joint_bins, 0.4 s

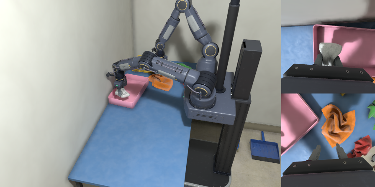R joints -10 36 -19 118 -20 28 53, 399 -229 153, 0 0 -100, -64 -77 0, 51. L joints -13 82 7 44 -30 62 24, 629 12 82, 0 0 -100, -11 -99 0, 29. Torso joints 592. Base. Camera 74 1348 1159, 23 -76 -60, -96 -27 -3

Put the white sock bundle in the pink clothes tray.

128 128 128 128 128 128 128 118 130 137 127 123 128 123 127 68 128 128 128 128
